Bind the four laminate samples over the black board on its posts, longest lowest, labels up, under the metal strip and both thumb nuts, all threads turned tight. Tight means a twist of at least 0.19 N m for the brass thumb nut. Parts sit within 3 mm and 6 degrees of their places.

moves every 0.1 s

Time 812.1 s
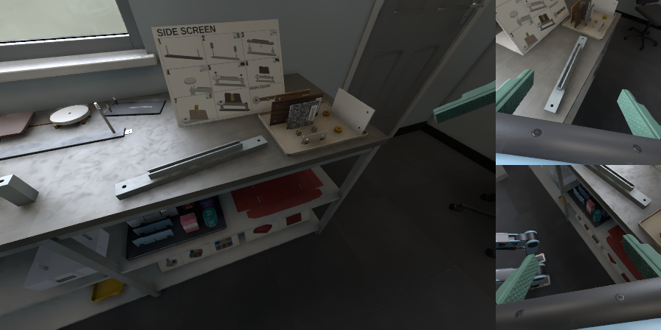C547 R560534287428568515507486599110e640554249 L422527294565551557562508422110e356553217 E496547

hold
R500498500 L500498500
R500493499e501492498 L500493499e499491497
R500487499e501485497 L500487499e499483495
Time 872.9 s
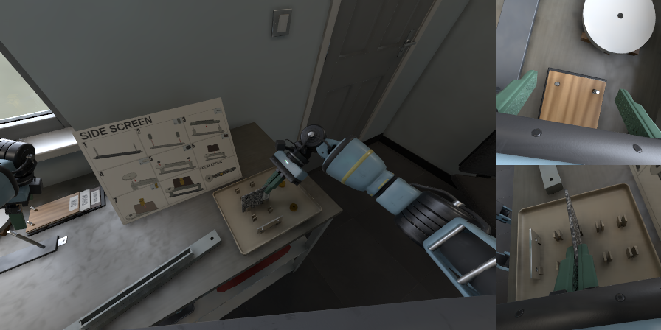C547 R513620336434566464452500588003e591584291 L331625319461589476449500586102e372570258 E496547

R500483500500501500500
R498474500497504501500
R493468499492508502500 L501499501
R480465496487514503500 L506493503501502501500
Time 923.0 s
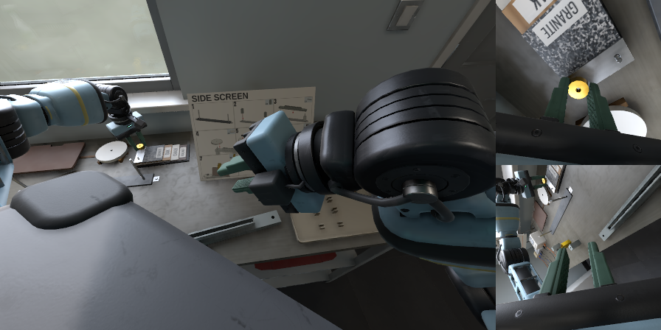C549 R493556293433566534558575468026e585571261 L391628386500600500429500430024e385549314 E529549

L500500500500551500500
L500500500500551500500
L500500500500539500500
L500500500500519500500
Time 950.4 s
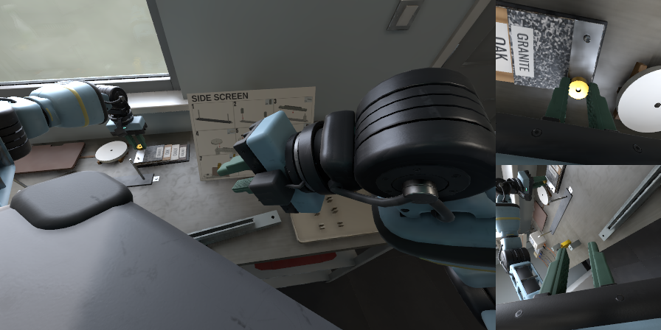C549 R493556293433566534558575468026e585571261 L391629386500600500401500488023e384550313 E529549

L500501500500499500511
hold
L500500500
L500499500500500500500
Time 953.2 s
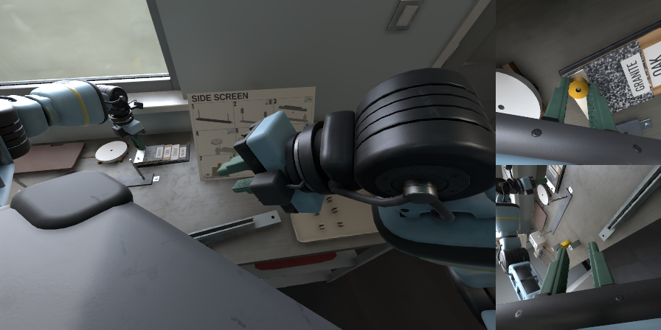C549 R493556293433566534558575468026e585571261 L391629386500600500586500449024e385549314 E529549

L500501500500537500500
L500501500500546500500
L500501500500547500500
L500501500500547500500
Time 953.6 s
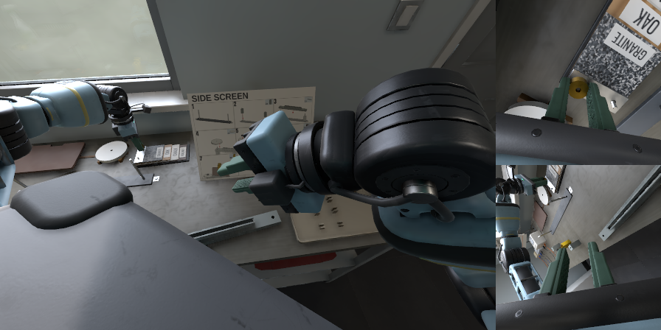C549 R493556293433566534558575468026e585571261 L391629386500600500540500408023e385550314 E529549

L500501500500547500500e500498499
L500501500500548500500
L500501500500548500500
L500501500500547500500
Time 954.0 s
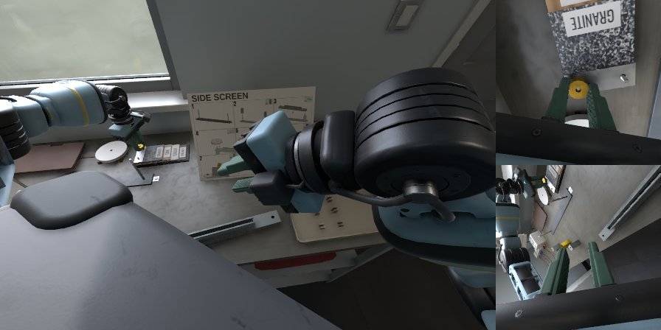C549 R493556293433566534558575468026e585571261 L391629386500600500469500405023e385549314 E529549

L500501500501547500500
L500501500501547500500
L500501500500547500500
L500501500500547500500e501498501
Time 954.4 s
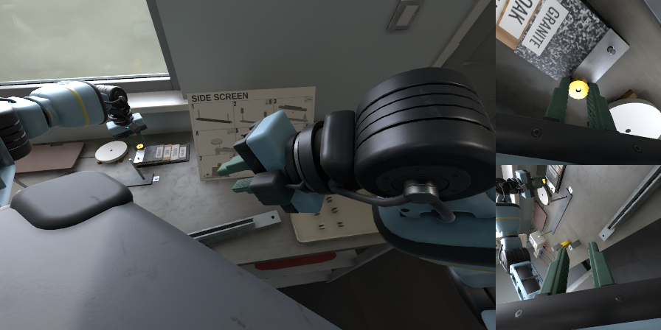C549 R493556293433566534558575468026e585571261 L391629386500600500415500448023e384550313 E529549

L500501500500544500500
L500501500500528500500
L500501500500510500500
hold
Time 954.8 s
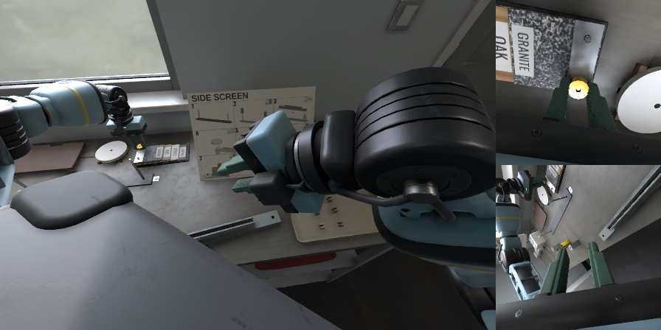C549 R493556293433566534558575468026e585571261 L391629386500600500401500487023e385549314 E529549

hold
L500501500500500500511
hold
hold
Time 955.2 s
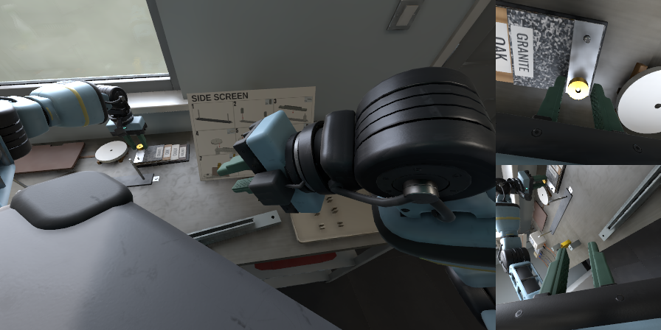C549 R493556293433566534558575468026e585571261 L391629386500600500401500488034e385549314 E529549

hold
L500499500500497500500
L500499500500480500500
L500500500500462500500
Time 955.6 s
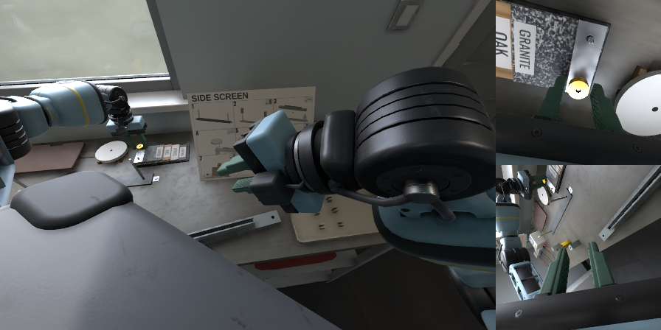C549 R493556293433566534558575468026e585571261 L391629386500600500403500475034e385549313 E529549

L500500500500454500500
L500500500500453500500
L500500500500453500500
L500500500500452500500
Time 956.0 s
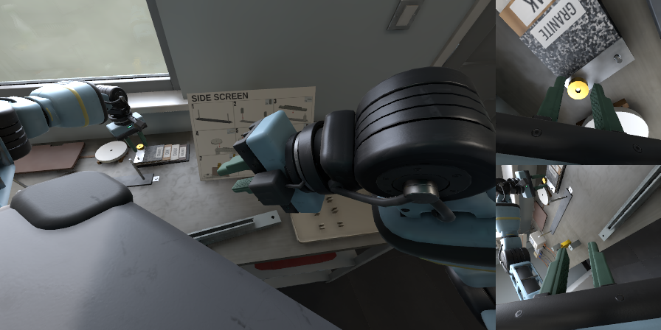C549 R493556293433566534558575468026e585571261 L391629386500600500442500419034e384550313 E529549

L500500500500453500500
L500500500500453500500e501496501
L500500500500453500500
L500499501500453500500
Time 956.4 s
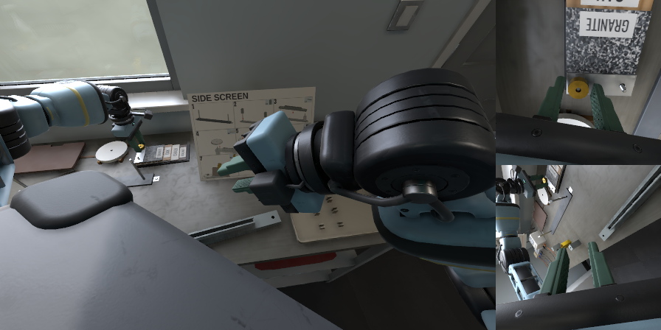C549 R493556293433566534558575468026e585571261 L391629386500600500509500400034e385549314 E529549

L500500500500453500500
L500500500500453500500
L500500499500452499500
L500500500500456499500
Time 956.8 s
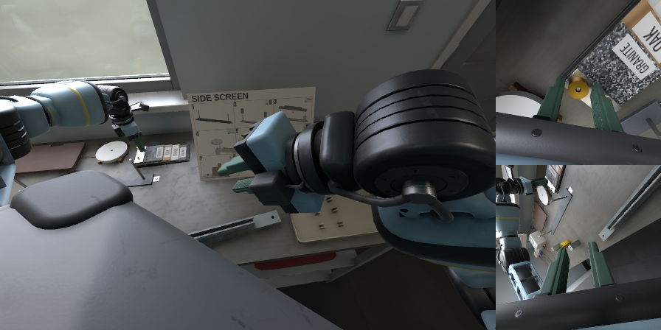C549 R493556293433566534558575468026e585572261 L391629386500600500572500431034e385549314 E529549

L500500500500472500500
hold
L500500500
L499500500500500500479
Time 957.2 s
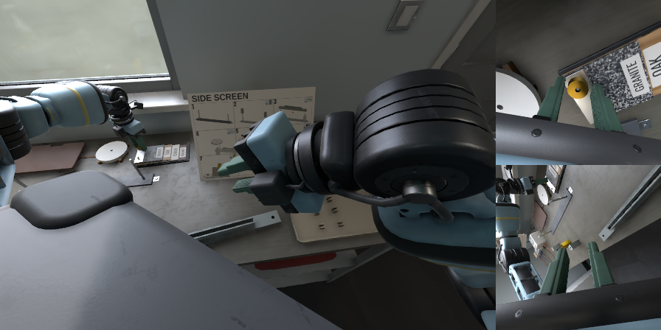C549 R493556293433566534558575468026e585571261 L391629386500600500587500451034e385549314 E529549

hold
L500500500
hold
L500500500500504500500
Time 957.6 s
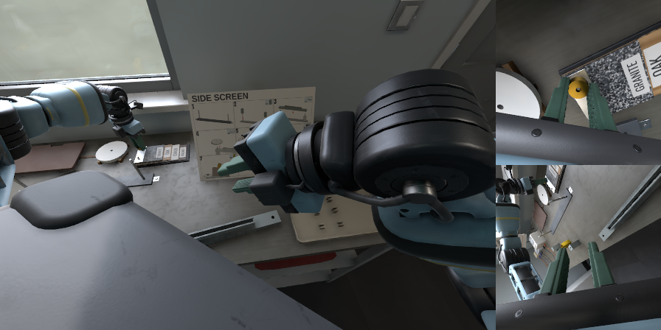C549 R493556293433566534558575468026e585571261 L391629386500600500587500451024e385550314 E529549

L500500500500520500500
L500501500500538500500
L500501500500546500500
L500501500500547500500e501497501
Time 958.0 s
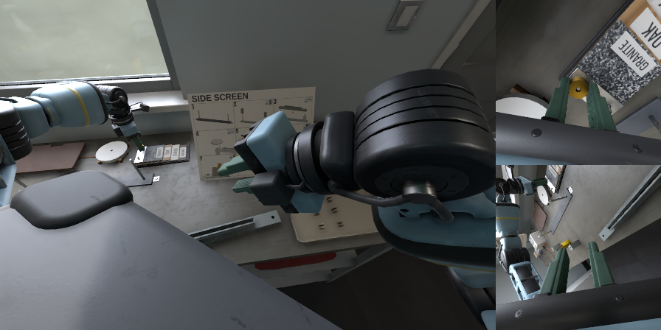C549 R493556293433566534558575468026e585571261 L391629386500600500555500417023e385550314 E529549

L500501500501547500500
L500501500501547500500
L500501500500547501500
L500501500500547501500
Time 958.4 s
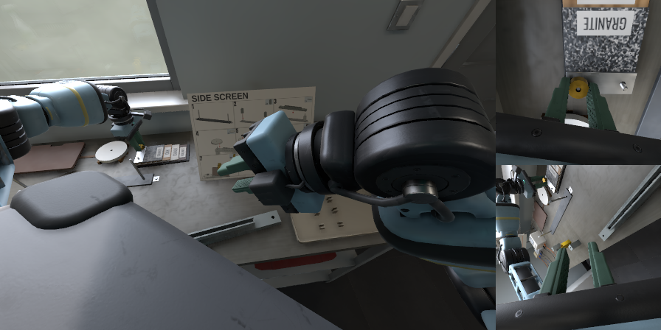C549 R493556293433566534558575468026e585571261 L391629386500600500488500401023e385549314 E529549

L500501500500548500500
L500501500500548500500
L500501500500547500500
L500501500500547500500
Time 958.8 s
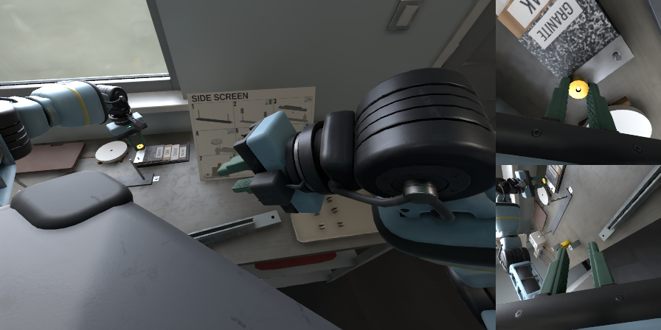C549 R493556293433566534558575468026e585571261 L391629386500600500425500433023e385550314 E529549

L500501500501547500500
L500501500501544500500
L500501500500528500500
L500501500500510500500
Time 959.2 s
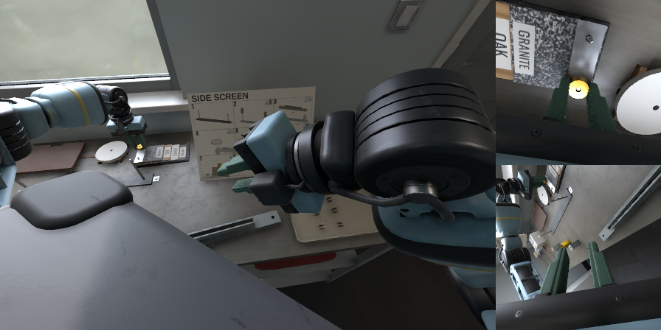C549 R493556293433566534558575468026e585571261 L391629386500600500401500486023e384550313 E529549

hold
hold
L500501499500500500511
hold
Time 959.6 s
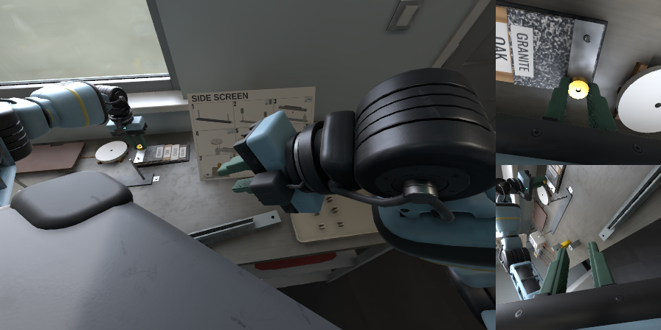C549 R493556293433566534558575468026e585571261 L391629386500600500401500488031e384550313 E529549

hold
hold
L500499501500489500500e502496503
L500499501500470500500
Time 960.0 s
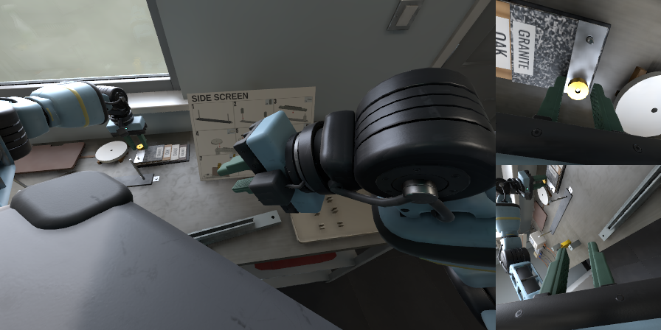C549 R493556293433566534558575468026e585571261 L391629386500600500403500475034e385550313 E529549

L500499501500457500500
L500501499500453500500
L500500500500453500500
L500500500500453500500
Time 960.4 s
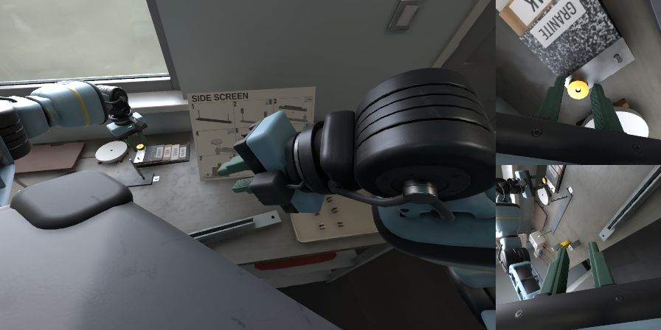C549 R493556293433566534558575468026e585571261 L391629386500600500442500419034e385550314 E529549

L500500500500453499500
L500500500500453499500
L500500500500452500500
L500500500500452500500
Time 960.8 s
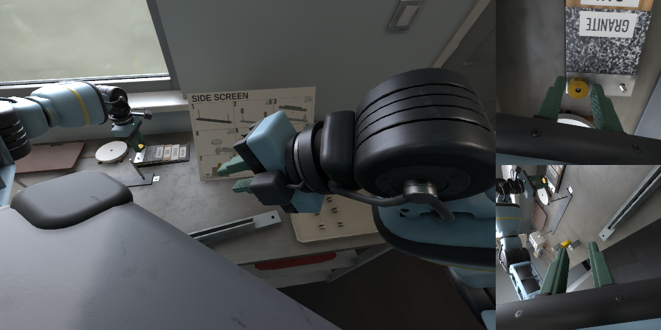C549 R493556293433566534558575468026e585571261 L391629386500600500509500400034e385550313 E529549

L500500500500453500500e501496502
L500500500500453500500
L501499501500453500500
L499500499500453500500
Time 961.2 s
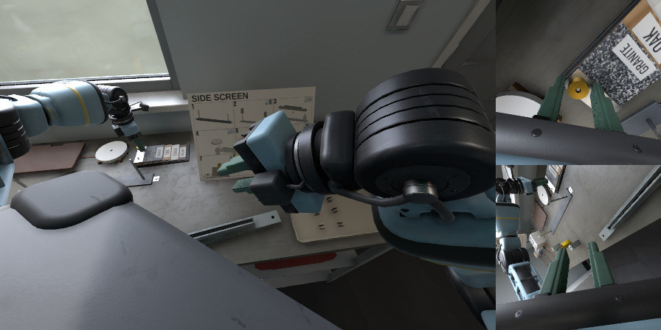C549 R493556293433566534558575468026e585571261 L391629386500600500572500431034e385549314 E529549

L500500500500463500500
L500500500500482500500
hold
hold
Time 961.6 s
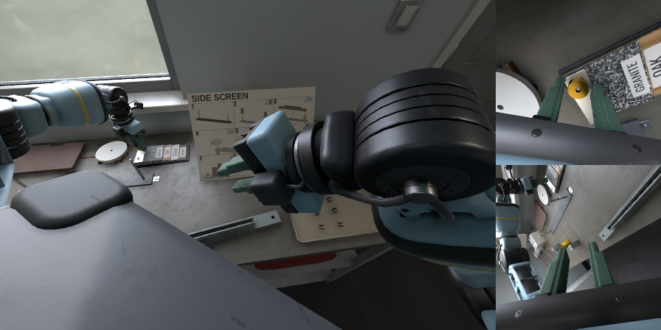C549 R493556293433566534558575468026e585571261 L391629386500600500587500451034e385549314 E529549

L500500500500500500479
hold
hold
hold
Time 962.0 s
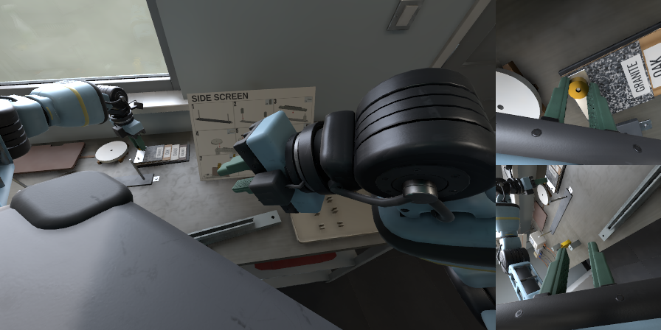C549 R493556293433566534558575468026e585571261 L391629386500600500587500451024e385549314 E529549

L500500500500511500500
L500500500500531500500
L500501500500544500500
L500501500500548500500
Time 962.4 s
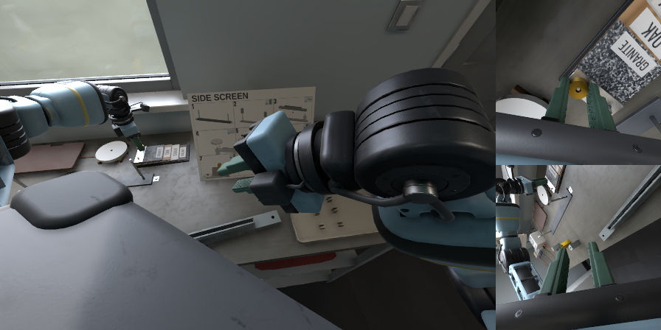C549 R493556293433566534558575468026e585571261 L391629386500600500554500416023e385549314 E529549

L500501500500549500500
L500501500500549500500
L500501500500548500500
L500501500500548500500e501497501
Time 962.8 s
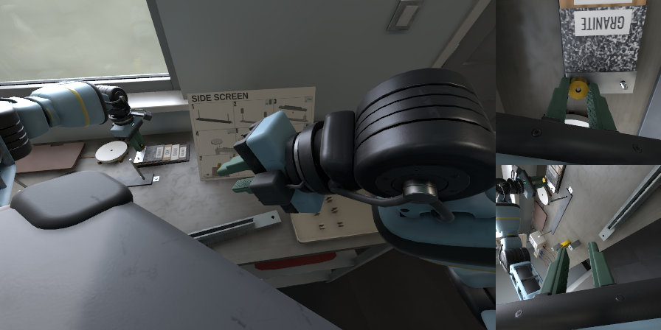C549 R493556293433566534558575468026e585571261 L391629386500600500484500401023e385550313 E529549

L500501500500548500500
L500501500500548500500
L500501500501549500500
L500501500501549501500
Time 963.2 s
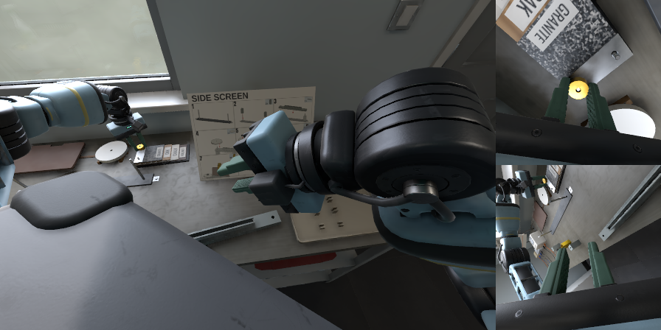C549 R493556293433566534558575468026e585571261 L391629386500600500422500437023e385549314 E529549

L500501500500542501500
L500501500500531500500
L500501500500523500500
L500501500500520500500
